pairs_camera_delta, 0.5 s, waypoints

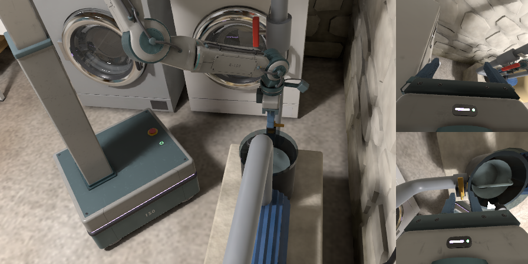R 230 -40 1154, 12 69 71, -22 71 -66, 33. L 149 -632 1366, 80 59 3, -26 39 -88, 110. Camera 1453, -13 -69 -72

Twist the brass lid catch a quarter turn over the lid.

R: position x=+2 y=+5 z=+5 rotation rx=+0.1 ry=+0.4 rz=-0.4 grip=-33 | L: position x=+0 y=+0 z=+0 rotation rx=+0.0 ry=+0.1 rz=+0.0
